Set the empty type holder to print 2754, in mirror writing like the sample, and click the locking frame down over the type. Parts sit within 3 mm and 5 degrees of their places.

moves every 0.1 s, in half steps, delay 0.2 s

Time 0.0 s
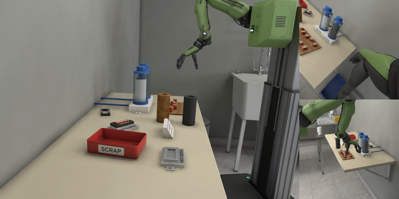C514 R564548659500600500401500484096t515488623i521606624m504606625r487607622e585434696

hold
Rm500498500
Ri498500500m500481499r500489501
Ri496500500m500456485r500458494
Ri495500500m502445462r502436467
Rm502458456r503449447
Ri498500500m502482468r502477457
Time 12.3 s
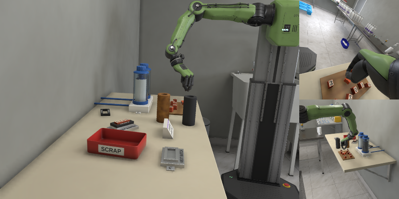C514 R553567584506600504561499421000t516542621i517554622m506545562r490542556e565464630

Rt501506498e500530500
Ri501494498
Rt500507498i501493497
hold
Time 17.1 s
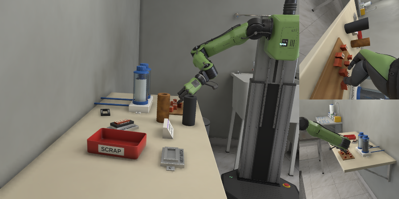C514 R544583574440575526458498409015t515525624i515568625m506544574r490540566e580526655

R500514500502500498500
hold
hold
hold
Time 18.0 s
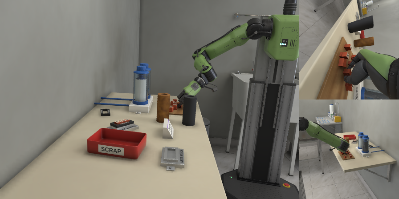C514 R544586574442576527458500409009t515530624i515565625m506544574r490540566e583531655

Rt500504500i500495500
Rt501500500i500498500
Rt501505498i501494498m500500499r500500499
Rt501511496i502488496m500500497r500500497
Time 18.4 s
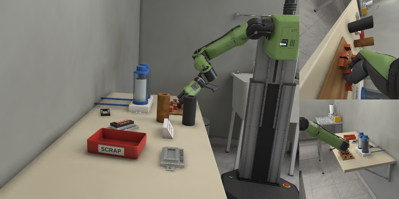C514 R544586574442576527458500409004t515533625i515562626m506544574r490540566e583531655

Rt501516495i502485495
Ri502486495m500500497r500500497
Rm500500497r500500497
Rm500500497
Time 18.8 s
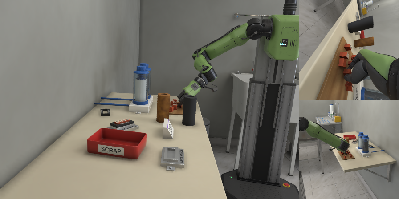C514 R544587574442576527458500409003t515534624i516560625m506544571r490540563e583531655

Rm500500497r500500497
hold
R500496500m500500497r500501497
R500486500e500484500
R500472500e500470500
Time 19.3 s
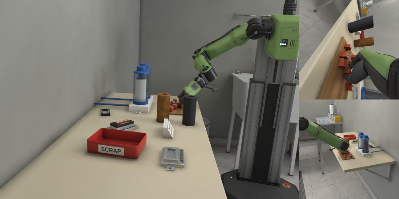C514 R544587574442576527458500409003t515534624i516560625m507544568r490540560e583531655

R500456500m500500497r500501498e498456500
R500446500e496446501
R500440500e492442501
R500444500e494444501
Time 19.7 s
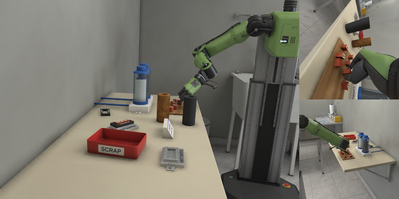C514 R544581574442576527458500409003t515534624i516560625m507544565r490542557e583525655

R500452500e498452500
R500452500e500452500
R500452498e500452500
R500450498e498452500
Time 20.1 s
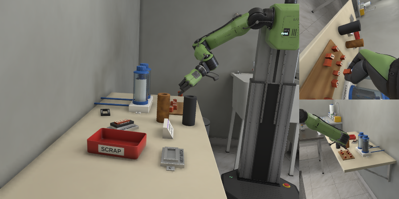C514 R544570574441576527458500409003t515534624i516560625m507544563r490542556e582514655

R500452500e500452500
R500458500e502456500
R500470500e504466501
R500484500
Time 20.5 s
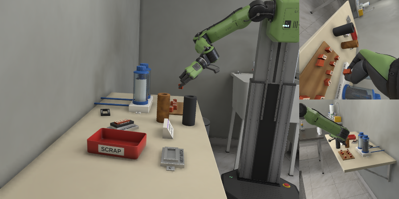C514 R544560573441576527458499409003t515534624i516560625m507544563r490542556e582504655

hold
hold
hold
hold
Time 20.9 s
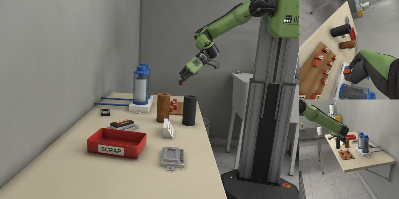C514 R544556574442576527458500409003t515534624i516560625m507544563r490542556e583500655

R499516506495486497500
R497534515490472490500
R495550527487460476500
R498556531487456464500
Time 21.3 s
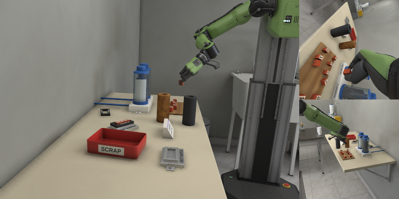C514 R544557574441577524461499408003t515534624i516560625m507544563r490542556e582498656

R501552536491462451500
R502542542493470442500
R504530552492482434500
R506518564491496430500
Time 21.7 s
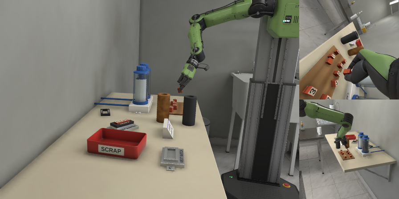C514 R544568579457590503487497401003t515534624i516560625m507544563r490542556e573477657

R508508574489510431500
R509504580487522433500
R509504582486532437500
R507508582485538442500
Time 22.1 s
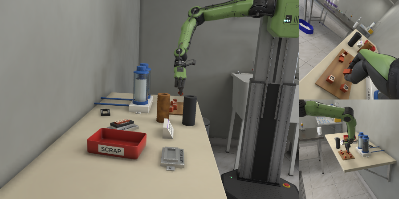C514 R546574591502600495490495401003t515534624i516560625m507544563r490542556e571470655

R505514580484544448500
R505522579483550452500
R504528573484550458500
R504532564487548466500
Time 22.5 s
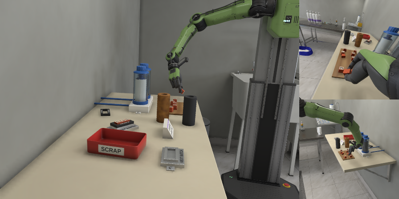C514 R549575608539590479462494408003t515534624i516560625m507544563r490542556e577480664

R503530550491538475500
R502526534495528483500
R499522518497518493500
R499516506500510498500
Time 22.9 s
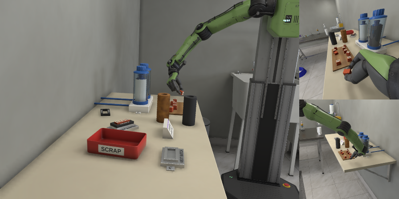C514 R550580620549575455433499425003t515534624i516560625m507544563r490542556e587492670

R500510500
hold
hold
hold
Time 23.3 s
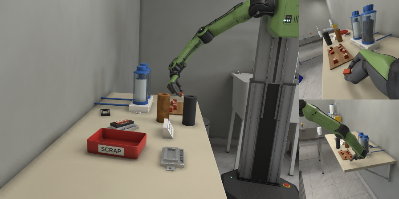C514 R550584623548572450427501432003t515534624i516560625m507544563r490542556e590496671

R500502500500500500500
R500506500500502500500
R500512500500506500500
R500514500500506500500
R502512500498506500500
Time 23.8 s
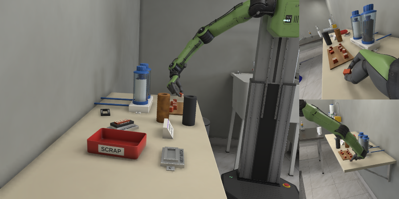C514 R550585622547573450426501432003t515534624i516560625m507544563r490542556e590497671

R502512500498504500500
R502510500500504500500
R500510500500504500500
R500508500
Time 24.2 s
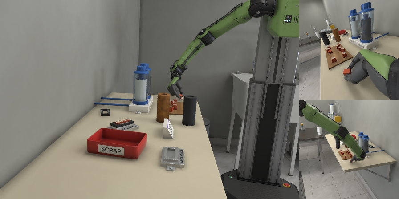C514 R550587622545572447424500436003t515534624i516560625m507544563r490542556e592499671

R500506500500502500500
hold
R500500500
hold
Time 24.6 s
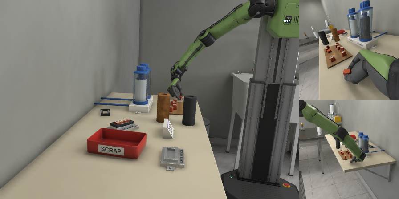C514 R550589622543572446422500437003t515534624i516560625m507544563r490542556e592501671

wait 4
R502498500
hold
hold
hold
Rt501508498i501493498
Rt500501500i500499500
R500496500500500500500t500499500i500501500
R500494500t500497500i500503500
R500484500499496496500t500496500i500504500
R500472500499492494500t500493500i499506500m500500502r500499502
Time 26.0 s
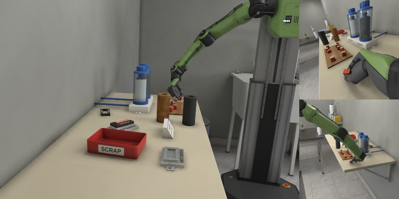C514 R550589622544572446422500437005t515532624i515561626m507544563r490542556e592501671

R500462498498490490500t500495500m500497504r500499505
R495456497499488492500i500503500m500499507r500498507
R488458488509478506500m500500504
R477462476523468524500m500500503r500500505
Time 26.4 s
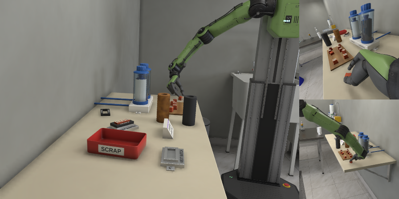C514 R550583622550569448426504433013t515526624i515567626m507542566r490541559e590497671

R471470465533460536500m500499503r500500503
R468480461538460542500m500500502
R466492458539460546500m500500502r500500501
R465502456540464549500m499501502
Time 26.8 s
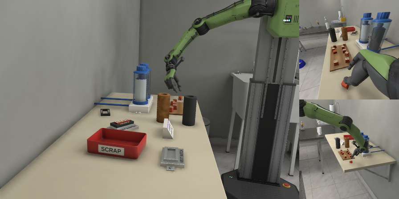C514 R545576618546585473443505418014t515526624i515568626m507542571r490540565e581484668

R469512457539472554500
R476514460537482558500
R486512468533496559500m500501502
R498502478528508560500
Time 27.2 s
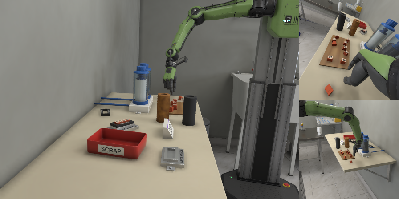C514 R537578611514599507460512409014t515526624i515568626m506543573r490540566e571469656

R512490490523520557500
R526472497516528552500
R536454505511534547500e500498498
R541438511509536545500e508516523
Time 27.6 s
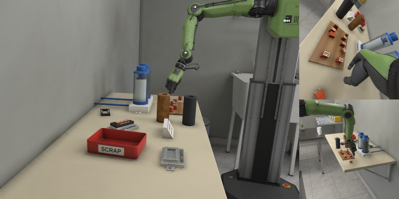C514 R536577607477593527448511415015t515526624i515568626m506543574r490540566e569465651

R544424516510534545500
R547410524516534544500
R544400530524528540500
R541398535535520534500
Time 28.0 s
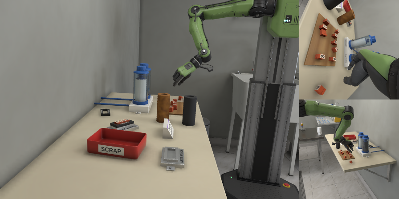C514 R544564610457580541428497431015t515526624i515568626m506543574r490540566e570468654

R531412533538510527500
R519434527534504518500
R508460519524500510500
hold
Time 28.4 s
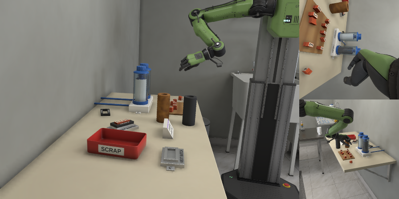C514 R552544617447558562422494438015t515526624i515568626m506543574r490540566e572472657

R499496504504500501500
hold
hold
hold
hold
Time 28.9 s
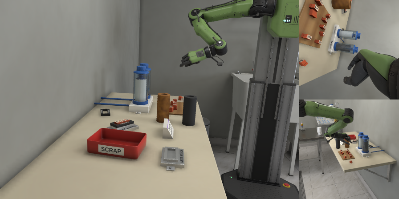C514 R552540619445551566422497438015t515526624i515568626m506543574r490540566e572472656

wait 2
R500502500
R500508500e500508500
R500518500e500520500
R500532498e500534500
R500542498e500544502
R500552498e503550504
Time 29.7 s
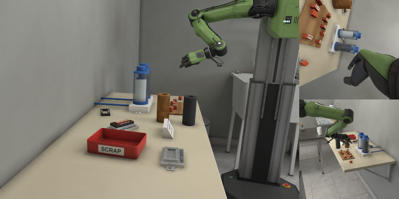C514 R552542619445551566422497438015t515526624i515568626m506543574r490540566e572474657

R502558500e503550504
R502556500e503550504
R502554500e503548504
R502550498e500548502
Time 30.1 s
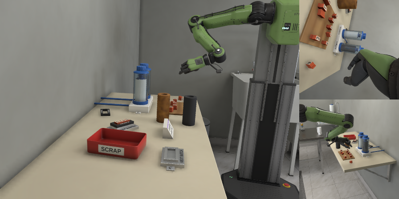C514 R552552619446552566422497438015t515526624i515568626m506543574r490540566e572483657

R504546497e500546500
R504548497e500548502
R502550500e500548502
R502552500e500548502
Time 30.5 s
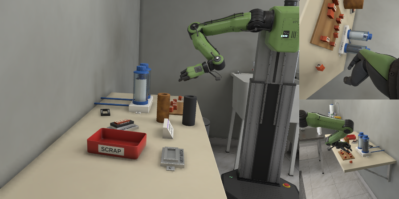C514 R552563619446552566422498438015t515526624i515568626m506543574r490540566e572493657

R502550498e500548502
R502548498e500548500
R502548498e500548502
R502546500e500546500
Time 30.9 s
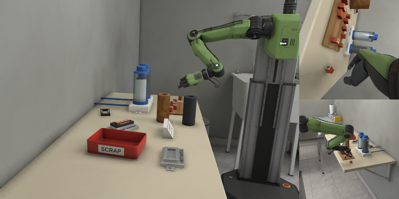C514 R552573619446552566422498438015t515526624i515568626m506543574r490540566e572503657

R502538500e500544498
R502524500e500530498
hold
hold
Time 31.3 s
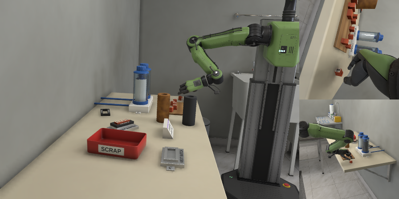C514 R552582619446552566422497438015t515526624i515568626m506543574r490540566e572513657

R500500500
hold
hold
R502500502500498500500
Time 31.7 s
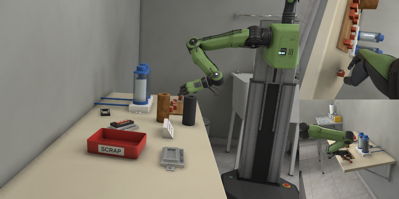C514 R552583619445551566422497438015t515526624i515568626m506543574r490540566e572514657

R502500502502496500500
R502502502502496500500
R502506502500498498500
R500510500
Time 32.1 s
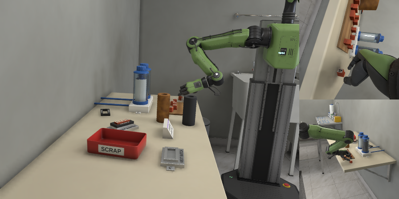C514 R552583619444551565423498436015t515526624i515568626m506543574r490540566e571513656

R500512500499498496500
R500518500499498494500
R500520500497500493500
R500520500497500493500
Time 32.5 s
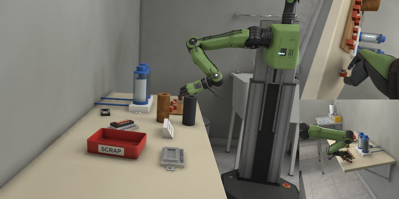C514 R552585619444552565424499435015t515526624i515568626m506543574r490540566e571514656

R500514500499500494500
hold
R500502500500500498500
hold
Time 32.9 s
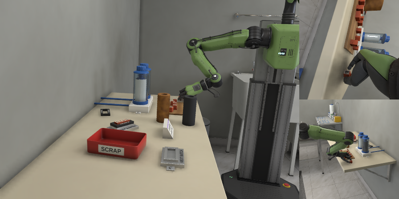C514 R552589619447555564424501435015t515526624i515568626m506543574r490540566e572515658

hold
Rt501504500i500495500
Rt501505500i500494500
Rt500505500i500494500
Rt500504500i500494500
Rt500504500i501494500
